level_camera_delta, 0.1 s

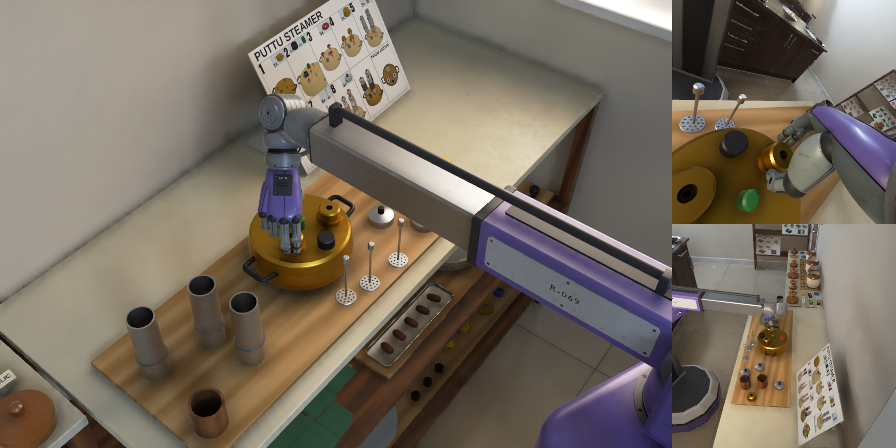R -90 1016 976, -1 100 0, -1 0 -100, 43, tips 15 18 122, 24 77 123, 6 77 123, -8 31 78, -18 32 70. Base. Camera 1148, -1 71 70, 100 1 0

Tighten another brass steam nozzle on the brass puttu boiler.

R500501500499493499494t499500500i500495500m500495500r500500500l500500500 B500500500
